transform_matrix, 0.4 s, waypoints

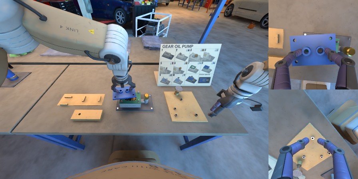R 327 -394 104, 0 0 -100, -70 72 0, 21, tips 0 -19 146, 0 19 147. L 448 60 128, 28 3 -96, 13 -99 1, 57, tips 0 37 146, 0 -36 147. Base. Head 0 48. Camera 107 -2 517, 67 0 -75, 0 -100 0
right matrix: -0.717 -0.697 0.001 0.327 -0.697 0.717 0.002 -0.394 -0.002 0.001 -1.000 0.104; gripper: 0.021; thumb: 0.000 -0.019 0.146; index: 0.000 0.019 0.147
left matrix: 0.952 0.131 0.278 0.448 0.128 -0.991 0.032 0.060 0.280 0.005 -0.960 0.128; gripper: 0.057; thumb: 0.000 0.037 0.146; index: 0.000 -0.036 0.147
base: 0.000 0.000 0.000
head: 0.002 0.839

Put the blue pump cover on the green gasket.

right matrix: -0.717 -0.697 0.001 0.327 -0.697 0.717 0.003 -0.394 -0.002 0.001 -1.000 0.104; index: 0.000 0.018 0.147
left matrix: 0.951 -0.006 0.309 0.449 -0.007 -1.000 0.002 0.023 0.309 -0.004 -0.951 0.123; gripper: 0.042; thumb: 0.000 0.025 0.144; index: 0.000 -0.019 0.143
